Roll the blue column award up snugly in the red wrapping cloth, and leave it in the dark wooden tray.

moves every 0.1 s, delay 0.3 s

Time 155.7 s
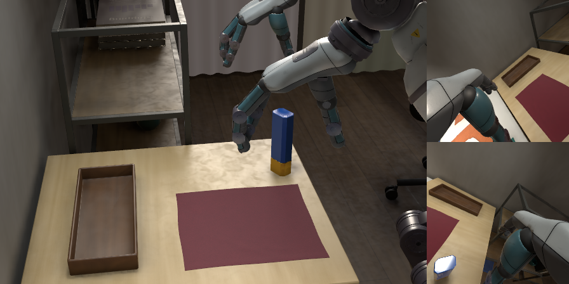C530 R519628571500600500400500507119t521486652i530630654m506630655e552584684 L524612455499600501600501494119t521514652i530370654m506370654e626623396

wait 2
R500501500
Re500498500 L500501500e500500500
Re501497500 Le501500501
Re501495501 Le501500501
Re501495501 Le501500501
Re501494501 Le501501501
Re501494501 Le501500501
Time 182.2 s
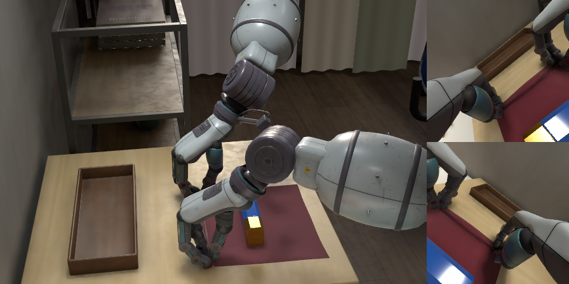C530 R485682520500600499403499474000t521547653i530574655m506561654e549581626 L489680470500600500600500498000t522451654i530434656m506438655e624630430

R482491497t500505500i500495500e499492490 L482491498
R484493498500500500500t500506500i500494500 L484494498
R492490499500500501500t500506500i500494500 L492489499500500501500t501480493
R506487501499500503500t500504498i500496498m500498499 L507485501500500503500
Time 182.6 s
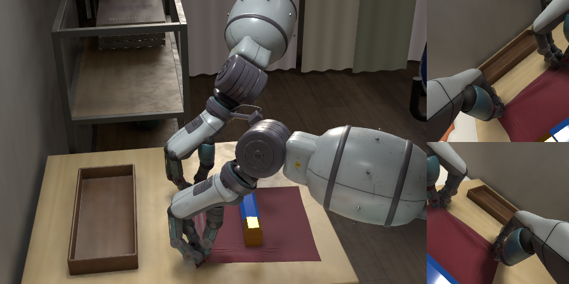C530 R479678519501600500403501474000t521550654i530567655m506561655e548578623 L483676469501600500600499498000t522450655i530434656m506439655e619629432

R518486502499500503500t500501499i500498499m500503500 L519484502500500504500
R522486504499500503500 L522484502500500503500
R516489502499500502500m500503500e499492510 L516488502500501502500
R507497502e499495504 L508495501
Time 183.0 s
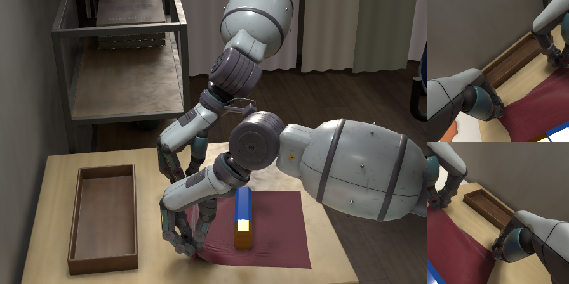C530 R481672520497600499403497474000t521548654i530562655m506563655e548576626 L486670469497600500600503498000t522450655i530434656m506439655e621628430

hold
hold
Rt501503499i500503500
Ri500503500
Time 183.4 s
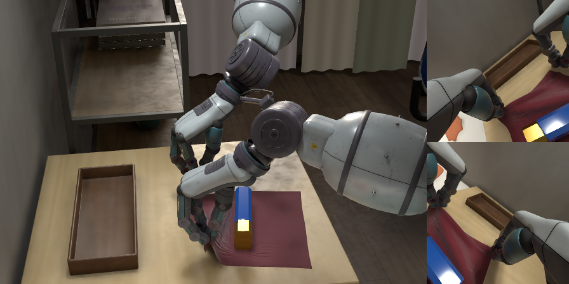C530 R484670520496600499403496474000t521548654i530562655m506565655e548574629 L489668469496600500600504497000t522450655i530434656m506439655e625626427

Ri500503500 L501501500
Rt500503499i500503500
hold
hold
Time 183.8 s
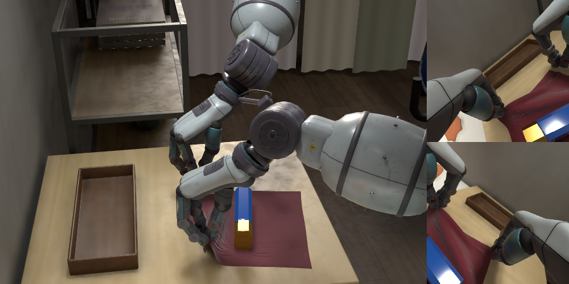C530 R484670520496600499403496474000t521548654i530562655m506565655e548574629 L489667469496600500600504497000t522450655i530434656m506439655e624626427

hold
hold
hold
hold
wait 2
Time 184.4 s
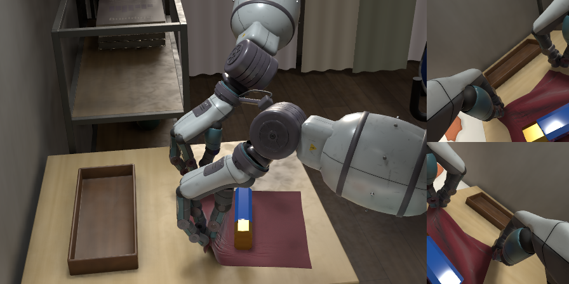C530 R484670520496600499403496474000t520548654i530562655m506565655e548574629 L489668469496600500600504497000t522450655i530434656m506439655e624626427

hold
hold
hold
hold
Ri501503500
Ri501503500
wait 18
Ri500503500
Ri500503500
Ri500503500
Ri500503500
Ri500503500
Ri500503500
hold
Ri501503500
Ri501503500
Ri500504500
Ri500504500
Ri500504500
Ri501503500
hold
Ri500503500
Ri500504500
Ri500504500
Ri500504500
Ri500504500
Ri500503500
Ri501503500
Ri501503500
Ri501504500
Ri500504500
Ri500504500
Ri500504500
Ri500504500
Ri500503500
Ri501503500
Ri501504500
Ri500504500
Ri500504500
Ri500504500
Ri501503500
Ri501503500
Ri500504500
Ri500504500
Ri500504500
Ri500504500
Ri500504500
Ri501504500
Ri501504500
Ri501504500
Ri500504500
Ri500504500
Ri500503500
Ri500503500
hold
Ri500504500
Ri501504500
Ri501504500
Ri501504500
Ri500504500
Ri500504500
Ri500504500
Ri500504500
Ri500504500
Ri501504500
Ri501504500
Ri501504500
Ri500504500
Ri500504500
Ri500503500
Ri500503500
hold
Ri500504500
R500500499t501502499i501507502
R500502497t501497499i501510501m500505500
R500504495501500499500t501488500i501516501m500514500
R500506494t500481499i500520499m500519500
R500506494t500485500i500517500
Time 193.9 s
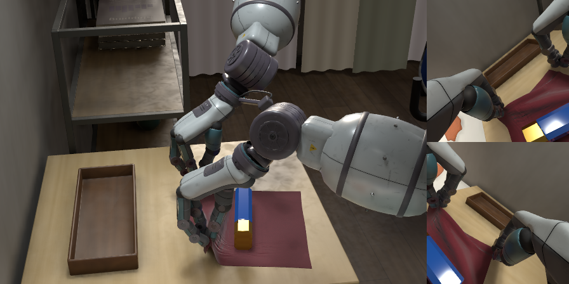C530 R484671520496600499403496474000t520548653i531567656m506566655e548574629 L489668469496600500600504497000t522450655i530434656m506439655e624626427

R500506494500500499500i499509499m500508500
R500506494i499502499
R500506495500500499500
R500507495500500499500t501500500i500499500
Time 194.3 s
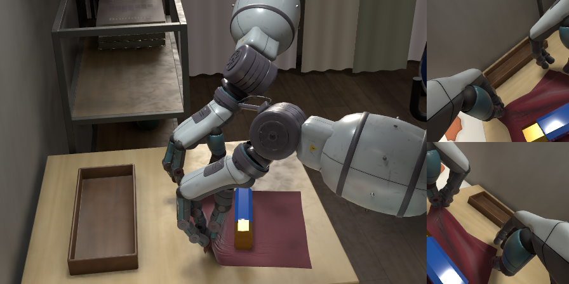C530 R484673517497600500403497474035t521531653i531587655m506584655e548576625 L489668469496600500600504497000t522450655i530434656m506439655e624626427

R499507496
R499508497501500499500
R500510499
R501510500
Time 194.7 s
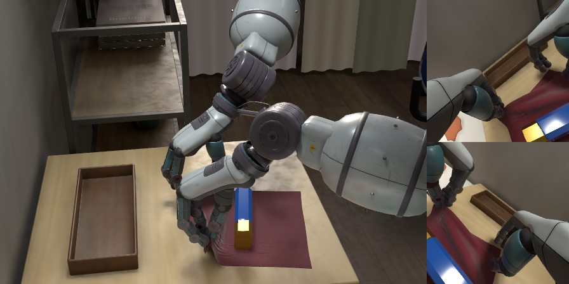C530 R484676515499600500403499474035t521530653i530586655m506585655e548578623 L489668469496600500600504497000t522450655i530434656m506439655e624626427

R501512500e501505497
R500512500e501505497
R500512500e502506497
R500510500e502507498
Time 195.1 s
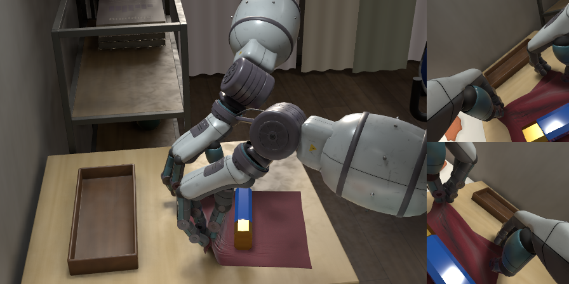C530 R484681515500600500403500474035t522530653i530586655m506585655e549580621 L489668469496600500600504497000t522450655i530434656m506439655e624626427

R500509500e502505498
Rt500501500m500501500
hold
hold
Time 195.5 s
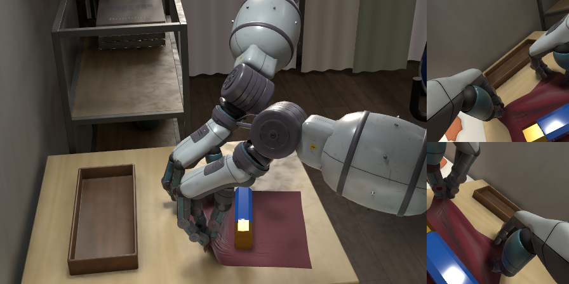C530 R484682515499600500403500474035t521530653i530585655m506585654e549581620 L489667470496600500600504497000t522450655i530434656m506439655e624626427

hold
Rt501501500i500501500
R501509501t501503500i500497500m500497500
R502508501t501505500i500496500m500495500
R503507501
